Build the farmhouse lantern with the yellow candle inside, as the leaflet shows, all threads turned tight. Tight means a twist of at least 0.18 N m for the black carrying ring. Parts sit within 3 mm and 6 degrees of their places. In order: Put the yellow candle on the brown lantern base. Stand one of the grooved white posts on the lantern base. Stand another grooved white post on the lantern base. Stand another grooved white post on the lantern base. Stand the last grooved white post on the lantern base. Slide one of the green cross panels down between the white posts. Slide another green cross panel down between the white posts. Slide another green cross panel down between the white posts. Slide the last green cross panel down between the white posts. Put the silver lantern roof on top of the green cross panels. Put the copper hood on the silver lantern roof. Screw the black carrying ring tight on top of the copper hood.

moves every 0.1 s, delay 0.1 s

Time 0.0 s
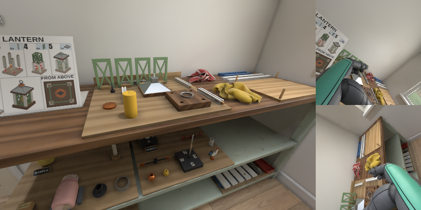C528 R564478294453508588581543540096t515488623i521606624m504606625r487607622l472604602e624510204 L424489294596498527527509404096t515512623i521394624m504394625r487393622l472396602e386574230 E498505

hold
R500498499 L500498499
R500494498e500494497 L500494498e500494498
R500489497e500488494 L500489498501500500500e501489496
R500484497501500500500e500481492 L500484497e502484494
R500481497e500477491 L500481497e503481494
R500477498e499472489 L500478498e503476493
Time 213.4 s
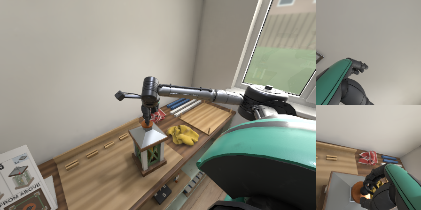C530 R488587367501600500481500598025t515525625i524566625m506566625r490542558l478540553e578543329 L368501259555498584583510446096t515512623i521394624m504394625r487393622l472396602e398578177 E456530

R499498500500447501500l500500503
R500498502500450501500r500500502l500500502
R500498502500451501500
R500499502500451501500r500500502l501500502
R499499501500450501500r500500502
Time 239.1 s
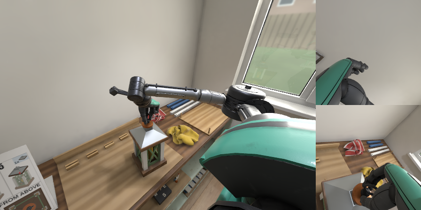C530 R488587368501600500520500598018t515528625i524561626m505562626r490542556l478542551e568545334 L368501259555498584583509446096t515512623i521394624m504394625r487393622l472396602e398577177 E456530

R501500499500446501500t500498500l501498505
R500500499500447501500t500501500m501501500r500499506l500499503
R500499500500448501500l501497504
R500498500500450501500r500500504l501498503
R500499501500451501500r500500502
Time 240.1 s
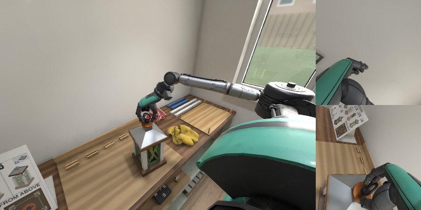C530 R488587368500600501400500497026t515526625i524568626m506567626r490541565l479539558e583541326 L368501259555498584583510446096t515512623i521394624m504394625r487393622l472396602e398577177 E456530

R499500499500446500500
R499499499500446500500
R499500499500453499500
R499500499500465499500
R500500500501479499500
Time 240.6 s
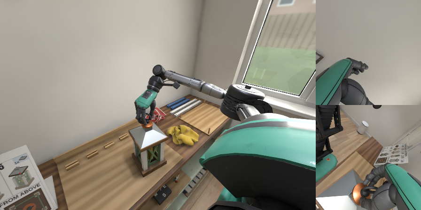C530 R488587368498600500441499419026t515526625i524568626m506567626r490541566l479539559e562546336 L368501259555498584583509446096t515512623i521394624m504394625r487393622l472396602e398578177 E456530

hold
hold
R501500499500500500500
hold
R500500500t500502500i499499500m500498500
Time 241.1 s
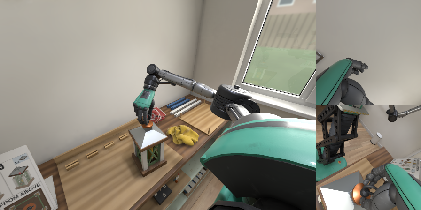C530 R488587368498600500457499410026t515526625i524568626m506567626r490541566l479539559e557547338 L368501259555498584583510446096t515512623i521394624m504394625r487393622l472396602e398578177 E456530

Rt500506500i499494500m500494500
hold
Rt500506500i500494500m500494500
Rt500499500i500494500m500494500
R500500500500501500500i500494499m500499499
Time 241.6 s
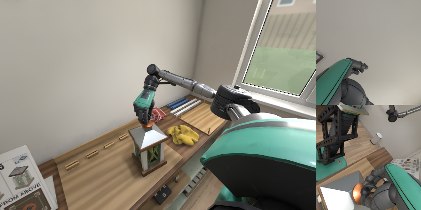C530 R488587368498600500457499410017t515530625i523562626m507562626r490541566l479539559e557547338 L368501259555498584583510446096t515512623i521394624m504394625r487393622l472396602e398578177 E456530

Ri500496500
R500500500500506500500t501513497i500498499m500496498r500500499
R500499500500513500500t502521494i499495498m499491497r500500497l501500498
R500500500500524500500t501516496i499496498m499493498
R500500500500536500500t502515496i499494498m499492497r500500497l501500497e533492489
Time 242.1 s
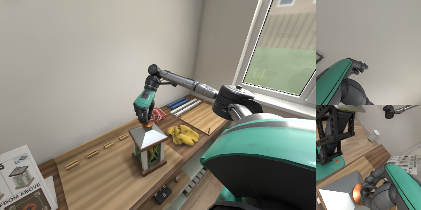C530 R488587368499600500449499414014t515531625i524559626m507560626r490541565l479539559e560547337 L368501259555498584583509446096t515512623i521394624m504394625r487393622l472396602e398578177 E456530

R501499500500544500500t502517495i498492497m500491496r499500497l501500497
R501499500499546500500m500490496
R500499500499546501500t503520494i498491497r500500497l500500498
R499499501500547500500t503522493i498491497m499488495r500500497l500500498
R499499501500547500500l500500498
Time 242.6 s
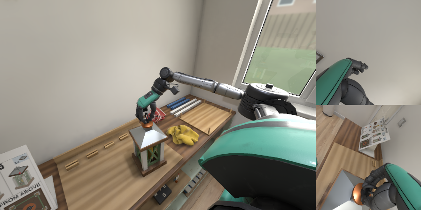C530 R488587368499600500405499469013t514531625i524559625m506560626r490540561l479539555e577542330 L368501259555498584583510446096t515512623i521394624m504394625r487393622l472396602e398578177 E456530

R500500500500547500500r500501497l500501498
R500500500500546500500
R500499500500546500500
R500500500500547500500r500501498l500501499
R500500501500548500500
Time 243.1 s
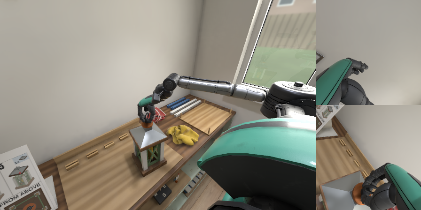C530 R488587368500600500412500548013t515532625i523559625m506560626r490541558l479540552e587539323 L368501259555498584583510446096t515512623i521394624m504394625r487393622l472396602e398578177 E456530

R499499501500547500500
R500499501500547500500i498490496r499501499l500501499
R500499501501547500500
R500499501500548499500e465512522
R500499500500548499500
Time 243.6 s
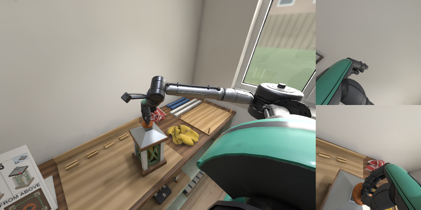C530 R488587368500600500475499597013t514532625i523559625m506560626r490542556l478541551e579542328 L368501259555498584583510446096t515512623i521394624m504394625r487393622l472396602e398578177 E456530

R500499500500547499500
R500500500500541499500e463509515
R501499499499531499500
R501499499499519499500
hold
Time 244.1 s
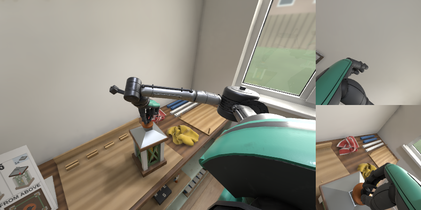C530 R488588368500600501546499589013t514532625i523559625m506560626r490543556l478541551e561547337 L368502259555498584583509446096t515512623i521394624m504394625r487393622l472396602e399578177 E456530

R501499500500502499500
hold
hold
Rt503520493i499491497
Rt501510498i499496499m500494498
R500499500500499500500t500499500i499500500m500500501
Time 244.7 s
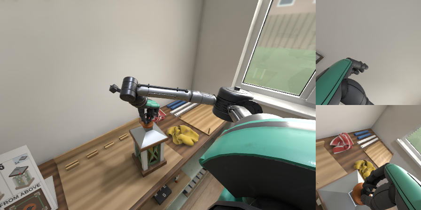C530 R488588368501600500552499585013t515532625i524559625m506560626r490543556l478541551e559548337 L368501259555498584583509446096t515512623i521394624m504394625r487393622l472396602e398578177 E456530

R500499499500496500500i500501500m500501500
R500500499500490500500t500499500i500502500m500502500
R501500499500474500500t500499499i500502499m500502499
R501500500500458500500t500497500i500503500m500503500
R501499499500449500500t500495499i500506500m500507499r500498503l500499501
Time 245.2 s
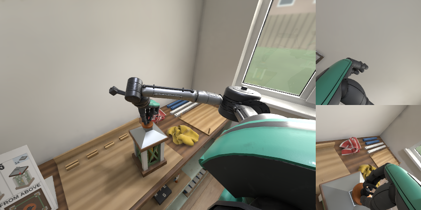C530 R488588368501600500529499596018t515529625i523562625m506562626r490543556l478541551e563547336 L368502259555498584583509446096t515512623i521394624m504394625r487393622l472396602e399578177 E456530

R501499498500446500500i500505500m500505499r500498506l501498505
R501499499500446501500t500499499i500503500r500499505l500499504
R501499499500447501500r500500503l500500505
R501500500500448501500r500500502l501499504
R501500500500448501500r500500502l501499504
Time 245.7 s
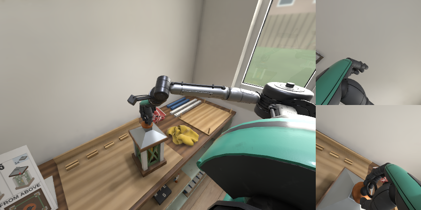C530 R488588367501600501441500581027t515525624i523567625m506567625r490541561l478540556e584540325 L368501259555498584583510446096t515512623i521394624m504394625r487393622l472396602e398578177 E456530

R500499501500450501500r500500502
R500499502500451501500r500500502
R500499502500450501500r500500502
R500499501500449501500r500500502
R499499500500447500500
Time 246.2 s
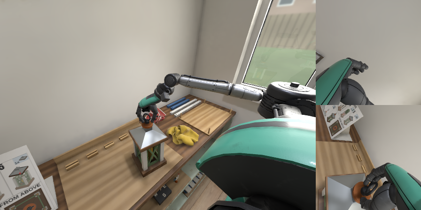C530 R489587368500600501400499506027t515525624i523567625m506567625r490541565l479539559e585539324 L368501259555498584583510446096t515512623i521394624m504394625r487393622l472396602e398578177 E456530

R499500500500446500500e463512524
R498500500500446500500
R499499500500447500500
R499500499500455499500
R500500499500467499500
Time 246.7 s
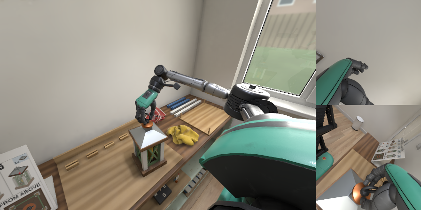C530 R488587368498600500435499424027t515526624i523567625m506567625r490541565l479539559e567545335 L368501259555498584583509446096t515512623i521394624m504394625r487393622l472396602e398578177 E456530

R501500499500480499500
hold
hold
hold
hold
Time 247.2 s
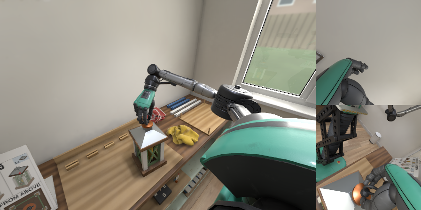C530 R488587368498600500455499411027t515526624i523567625m506567625r490541565l479539559e558547338 L368501259555498584583510446096t515512623i521394624m504394625r487393622l472396602e398578177 E456530

hold
hold
R500500500
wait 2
R500500500t500502500i500496500m501497500
Rt500503500i500495500m501496500
hold
Rt500503500i500495500m500496500
R500500500500501500500t500503500i500495500m500496500
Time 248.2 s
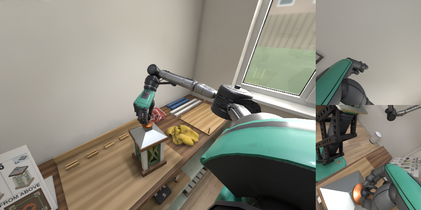C530 R488587368499600500455499411020t515528624i523563625m507564625r490541565l479539559e558547338 L368501259555498584583510446096t515512623i521394624m504394625r487393622l472396602e398578177 E456530

R500500500500502500500i500495500m500496500
R500500500500509500500t500498500i500500499m500495500
R500500500500517500500t501504499i500498499m499499499e517496495
R500500500500531500500t501512497i499495498m499496498r500500498l500501498
R500500501500544500500t502520494i499491497m499494496r500500497l501500497
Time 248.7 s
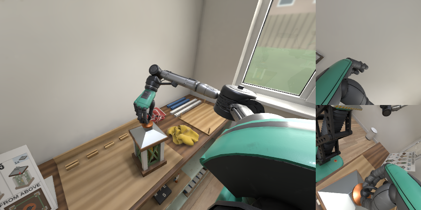C530 R488587368499600500445499417017t515528624i524560625m507560625r490541565l479539559e561546337 L368501259555498584583509446096t515512623i521394624m504394625r487393622l472396602e398578177 E456530

R500499501500551500500t503519494i498490497m500492496
R500499500500552500500i498490497r500500497l501501498
R500499500500552500500m500492497r500500497l501501498
R499499500501551501500l500500498
R499499500501550500500r500500497l500500498
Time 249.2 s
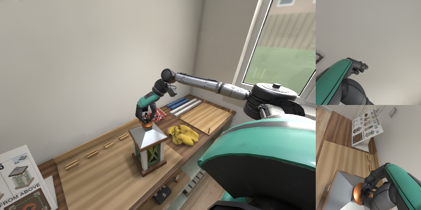C530 R488588368500600500401500486013t514531623i524559625m506560624r490541561l479540556e580542328 L368501259555498584583510446096t515512623i521394624m504394625r487393622l472396602e398578177 E456530

R500499500500550500500
R500499500500550500500i498490496r500501497l500501498
R500499501500550501500
R499500501501551500500
R499499501501552500500r500501498l500501498
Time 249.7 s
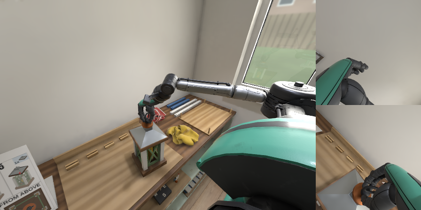C530 R488588368501600500426500567013t514531624i524558625m506560625r490541558l478541553e586539323 L368501259555498584583510446096t515512623i521394624m504394625r487393622l472396602e398578177 E456530

R500499501500552500500e471510521
R500499501500552500500
R500499501500552499500
R500499500500552499500
R501499499500544498500
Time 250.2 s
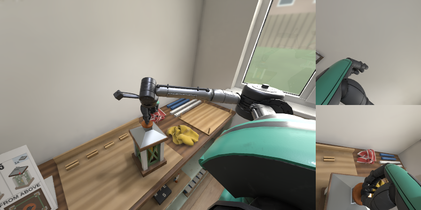C530 R488588368500600500506500600013t514531624i524558625m506560625r490542556l478542551e572544333 L368501259555498584583510446096t515512623i521394624m504394625r487393622l472396602e398578177 E456530

R501499499499532498500
R501499499499518499500t504516495i498491497r500501500
Rt504514496i498492497m499493497e493498502
R501499499500502499500t504512497i498493498m500495498
hold
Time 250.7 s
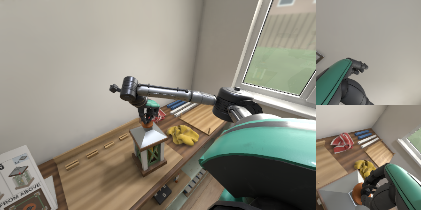C530 R488588368501600500552500585013t515531624i524559625m506560625r490543556l478542551e559548337 L368501259555498584583509446096t515512623i521394624m504394625r487393622l472396602e398578177 E456530

Rm500495498
Rt502511497i499493498m500496498
Rt501505499i499497499m500498499
Rt500499500i500501500m500501500
R500499500500496501500t500499500m500501500
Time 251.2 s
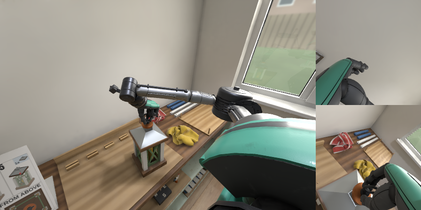C530 R488588368502600500552499585015t515530624i524559626m507560625r490543556l478542551e559548337 L368502259555498584583509446096t515512623i521394624m504394625r487393622l472396602e399578177 E456530

R500500500500491500500t500498500i500502500m500502500
R501500500500477500500t500498500i500502500m500502500
R501500499499461500500t500496500i500504500m500504500
R501499499500451501500
R501499498500447501500t500499500i500505500m500503500r500499502l500499501
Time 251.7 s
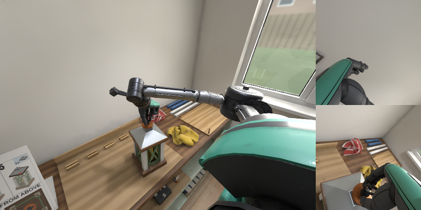C530 R488588368502600499515500599022t515526624i524563626m507564625r490543556l478542551e571545333 L368502259555498584583509446096t515512623i521394624m504394625r487393622l472396602e399578177 E456530

R501499499500446501500t500501500m500502500r500497503l501497503
R501500499500447501500m500502500r500498506l501498505
R500499500500448501500r500499504
R500499500500449501500r500500503l500500503
R500499501500450501500r500500502l500501503
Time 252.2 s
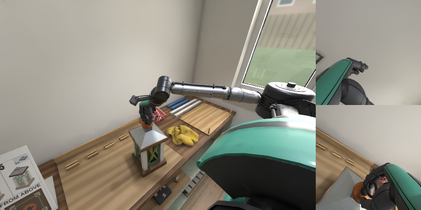C530 R488588368501600500437501578026t515526624i524567626m507567625r490540561l479539555e585540324 L368502259555498584583510446096t515512623i521394624m504394625r487393622l472396602e398578177 E456530

R501499501500451501500r500500502
R501499501500450501500r500500502l500500502
R500500501500449501500r500500502
R499500501500448501500r500500502l500500501
R498500500500447500500r500500502l501500501e467512522
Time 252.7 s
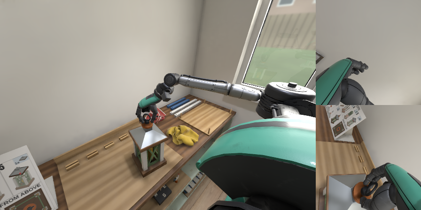C530 R488588368500600501400500502026t515526624i524567626m507567625r490540564l478539558e583540326 L368502259555498584583510446096t515512623i521394624m504394625r487393622l472396602e398578177 E456530

R498499500500446500500
R499499500500446500500
R499499499500453500500
R500500499500464499500
R501500499500478499500
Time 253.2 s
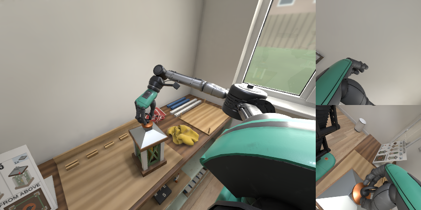C530 R488587368498600500437499422026t515526624i524567626m507567625r490540566l479539559e564545336 L368501259555498584583509446096t515512623i521394624m504394625r487393622l472396602e398577177 E456530

R501500499500490499500
hold
hold
hold
Rt500505500i500494500m500495500
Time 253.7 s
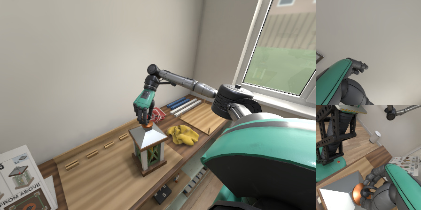C530 R488587368499600500454499411026t515526624i524567626m507567625r490540566l479539559e558546338 L368501259555498584583510446096t515512623i521394624m504394625r487393622l472396602e398577177 E456530

hold
Ri500494500m500495500
R500500500501501500500t500499500i500494500m500495500
Ri500494500m500495500
R500500500500502500500i500493500m500495500
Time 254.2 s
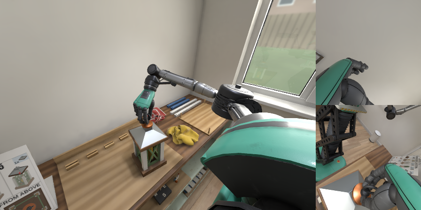C530 R488587368499600501453500412017t515528624i524560626m507561626r490540566l479539559e558546338 L368501259555498584583510446096t515512623i521394624m504394625r487393622l472396602e398577177 E456530

R500499500500508500500t501507499i499498499m500499499
R500500501500517500500t501516496i498496498m499497498r500500498l500500498
R500500501500531500500t502523493i498494496m499494496r500500497
R501500500500544500500t503521493i498491496m499491496l500500497
R501499500500550501500i498489496m500490496r500500497
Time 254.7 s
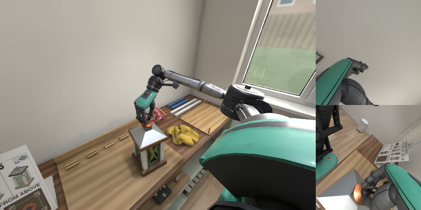C530 R488587368500600501428501431013t514531624i524559626m506561625r490540564l479539558e564546336 L368501259555498584583509446096t515512623i521394624m504394625r487393622l472396602e398577177 E456530

R500499500500552501500r500500497l501501498
R499499500500552500500l501501498
R499499500500552500500r500500497l500501498
R500499501500550501500
R500499501500549501500r499500497l500500498
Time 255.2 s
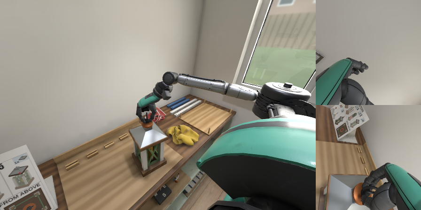C530 R488587368501600501401501514013t514531624i524558625m507560625r491540560l479541554e583541326 L368501259555498584583510446096t515512623i521394624m504394625r487393622l472396602e398577177 E456530

R500500500500549500500
R500500500500550500500r500501498l500501498
R500499501500551500500
R500499501500552500500
R500499501501552500500t504520493m499490495r499501499l500501499e471510521
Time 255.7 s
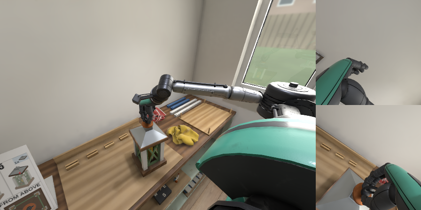C530 R488587368501600500446501584013t514531624i524558626m507560625r490541557l478541552e585540324 L368501259555498584583510446096t515512623i521394624m504394625r487393622l472396602e398577177 E456530

R500499501501552499500
R500499501500552499500
R500500500499552499500t504519494r500502499
R500499499500544499500e460508516
R501499499500532499500
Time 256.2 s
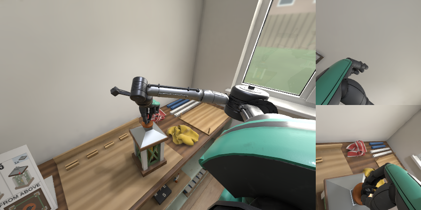C530 R488588368500600500532500595013t514531624i524558626m506560625r490543556l478542551e567546335 L368501259555498584583509446096t515512623i521394624m504394625r487393622l472396602e398577177 E456530

R501499500500518499500
R501499499499508499500
R501499499
hold
hold
hold
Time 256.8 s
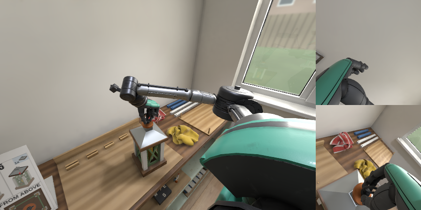C530 R488588368501600499553500585013t514531624i524558625m506560625r490543556l478542551e559547337 L368501259555498584583509446096t515512623i521394624m504394625r487393622l472396602e398578177 E456530

hold
hold
R501498500
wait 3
Rt499490500i500504500m501504499r499499503
R500499499
Rt500489500i499504500m501504499r499499504
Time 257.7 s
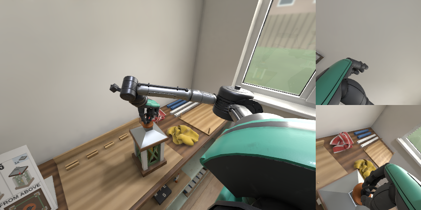C530 R488588368501600499553500585017t514528624i524559625m506561624r490543557l478542551e559547337 L368501259555498584583509446096t515512623i521394624m504394625r487393622l472396602e398578177 E456530

Rt500491500i499504500m500504500r499499504
Rt500498500i499504500m499506501r499500504
Rt500502500i498504500m498506501r499500504
Ri498504500m498507501r500500504
Rt500503500i499505500r500500504
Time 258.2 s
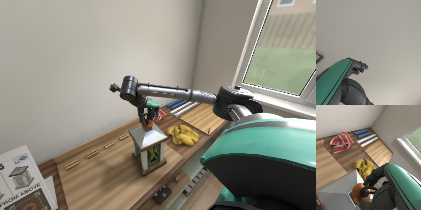C530 R488587368501600499553500585032t514520624i522565625m506569625r488542562l478542551e559547337 L368501259555498584583510446096t515512623i521394624m504394625r487393622l472396602e398578177 E456530

Ri499505500r500500504
Ri500505500m499501500r500500504
Rm499500500r500501504
Rr500501504
R500499500r500501504
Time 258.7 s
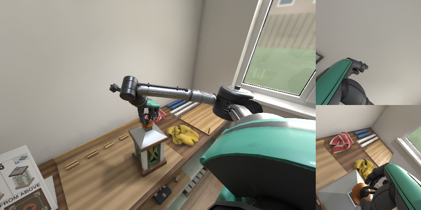C530 R488587368501600499553500585035t514522624i521572625m504573625r489542568l478542551e559547337 L368501259555498584583510446096t515512623i521394624m504394625r487393622l472396602e398578177 E456530

R500494500r500501504
R500489500r500501504e500493501
R500483500r500501504e501487501
R500478500r500501504e501482501
R500475500500499500500r500502505e501478501
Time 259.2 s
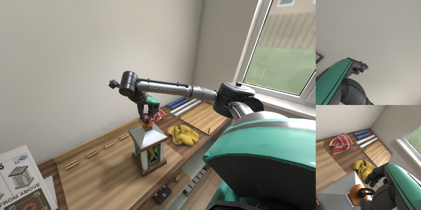C530 R488583368501600499553500585035t514522624i521572625m504573625r489544574l478542551e559545338 L368501259555498584583509446096t515512623i521394624m504394625r487393622l472396602e398578177 E456530

R499478500500495500500r500502505e503481500
R495485500500480500500r500502505e512488497
R491492500500463500500r500502505
R493498498500453500500r500503504
R496500497500450501500r500503504
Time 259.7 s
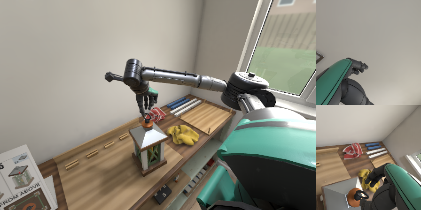C530 R486574368501600500521500598035t514522624i521572625m504573625r489546582l478542551e564537336 L368501259555498584583509446096t515512623i521394624m504394625r487393622l472396602e398577177 E456530

R499500495500450501500r500503504
R501500495500450501500r499503504
R502500494500449501500r499502504
R503499495500449501500
R505500496500450500500r500500502
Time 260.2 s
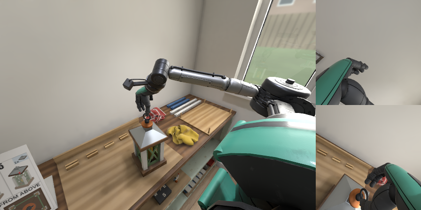C530 R485574366501600500437501578035t514522624i521572625m504573625r488551588l478542551e581538327 L368501259555498584583510446096t515512623i521394624m504394625r487393622l472396602e398577177 E456530

R506500498500450501500r500500502
R506500499499450501500r500500502
R506499499499449501500r500500502
R505500500500449500500r500500502
R505500501500449500500r500500502e476500518
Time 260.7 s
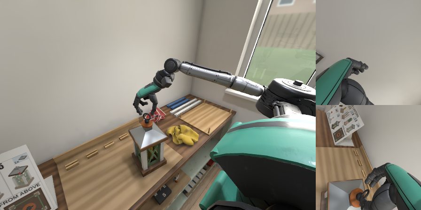C530 R488574364500600500400500501035t514522624i521572625m504573625r488551591l478542551e584538325 L368501259555498584583510446096t515512623i521394624m504394625r487393622l472396602e398577177 E456530

R505500502500450500500r500500502e470499521
R505499502499450500500r500500502e465499521
R505501503500450500500r500500502e460499521
R504500504500451500500r500500502
R502500504500461500500r500500502
